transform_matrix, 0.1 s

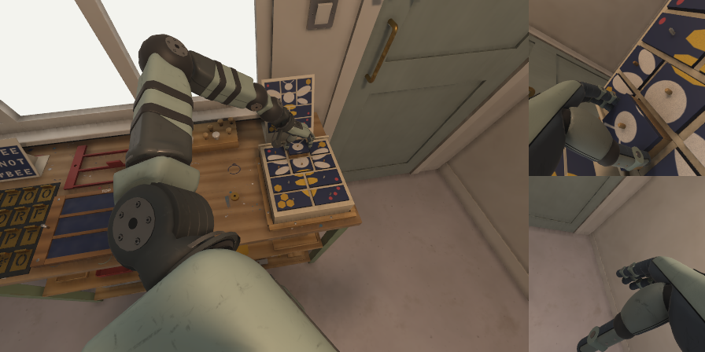R 430 -356 359, 0 0 -100, 100 0 0, 81, tips 13 -10 103, 18 89 104, 3 90 105, -11 90 102. L 527 334 102, 3 2 -100, -83 55 -2, 65, tips 13 -1 105, 19 -78 106, 5 -78 105, -8 -36 46. Base. Head 47 58. Camera 101 51 715, 36 38 -85, 73 -69 0
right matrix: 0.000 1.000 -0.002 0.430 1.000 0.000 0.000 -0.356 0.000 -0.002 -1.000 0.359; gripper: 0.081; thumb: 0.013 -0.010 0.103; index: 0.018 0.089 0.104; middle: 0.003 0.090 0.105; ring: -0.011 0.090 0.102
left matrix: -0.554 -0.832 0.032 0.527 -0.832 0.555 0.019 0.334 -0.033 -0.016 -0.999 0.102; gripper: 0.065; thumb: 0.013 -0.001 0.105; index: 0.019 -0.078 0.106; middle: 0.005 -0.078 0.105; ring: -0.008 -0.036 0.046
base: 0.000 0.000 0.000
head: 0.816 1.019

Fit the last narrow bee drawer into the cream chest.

right matrix: 0.000 1.000 -0.001 0.430 1.000 0.000 0.001 -0.356 0.001 -0.001 -1.000 0.359
left matrix: -0.554 -0.832 0.031 0.527 -0.832 0.554 0.019 0.333 -0.033 -0.015 -0.999 0.096; gripper: 0.050; thumb: 0.015 -0.031 0.102; index: 0.018 -0.062 0.106; middle: 0.005 -0.063 0.103; ring: -0.009 -0.036 0.047
head: 0.814 1.018
